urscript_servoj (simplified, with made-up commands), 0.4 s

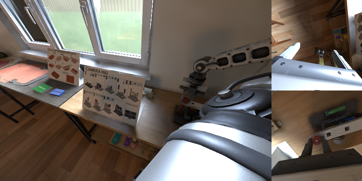R joints 37 125 -72 121 -79 53 70, 193 -508 157, 0 -1 -100, -95 -32 0, 29. L joints 137 64 -118 116 -73 89 48, 392 281 337, 15 0 -99, 0 -100 0, 110. Torso joints 416. Base. Head -40 41. Camera 104 -54 537, 58 -48 -66, -64 -76 0
right: servoj([0.6534, 2.1752, -1.2490, 2.1204, -1.3763, 0.9273, 1.2152])
right: rq_move(188)
left: servoj([2.3886, 1.1209, -2.0617, 2.0270, -1.2677, 1.5597, 0.8339])
left: rq_move(0)
set_torso([0.416])
set_base([0.000, 0.000, 0.0000])
set_head([-0.6999, 0.7196])

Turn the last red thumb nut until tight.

right: servoj([0.5789, 2.1927, -1.2169, 2.1216, -1.3474, 0.8792, 2.1015])
right: rq_move(197)
left: servoj([2.3875, 1.1221, -2.0627, 2.0291, -1.2696, 1.5581, 0.8344])
